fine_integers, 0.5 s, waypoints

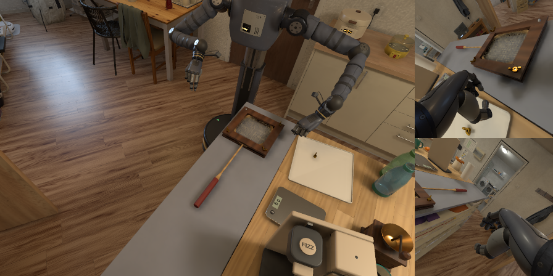R 509 -130 164, 36 10 -93, 90 24 38, 42, tips 15 18 124, 24 75 126, 6 75 126, -10 40 66, -22 39 59. L 442 453 67, 1 -2 -100, -78 63 -2, 12, tips 17 -27 106, 17 -66 108, 6 -44 74, -10 -40 66, -21 -39 59. Base. Camera 1412 364 967, -59 -26 -76, -47 88 7
50869,-12991,16354,17516,22798,4477,4192,1506,1828,12431,2385,7492,12551,629,7547,12587,-990,3992,6610,-2168,3941,5930,44243,45291,6727,-13548,28331,-290,1250,1713,-2746,10626,1736,-6605,10761,639,-4385,7420,-975,-4008,6584,-2130,-3866,5937,0,0,0

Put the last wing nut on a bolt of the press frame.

50867,-13000,16290,17520,22800,4470,4191,1513,1791,12429,2377,7550,12546,626,7548,12584,-991,3995,6622,-2152,3940,5932,45588,48989,6616,-21329,22899,-229,1249,1716,-2739,10628,1678,-6654,10764,634,-4347,7390,-981,-4011,6582,-2107,-3859,5934,-4,29,2
